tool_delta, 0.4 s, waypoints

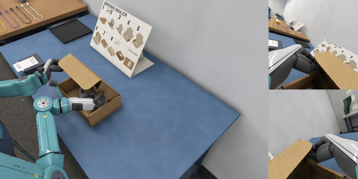R -140 634 564, 49 32 81, 86 -5 -50, 0, tips 17 41 124, 22 54 126, 4 52 124. L -308 633 743, 85 32 43, 43 5 -90, 0, tips 16 -39 124, 19 -53 125, 2 -51 124. Base. Camera 1597, 0 73 68, 100 0 0

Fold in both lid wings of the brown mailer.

R469490498502504498501t501528486i498477489m500492496 L468507497499503501500t501472486i500519491m503510494 B500500500
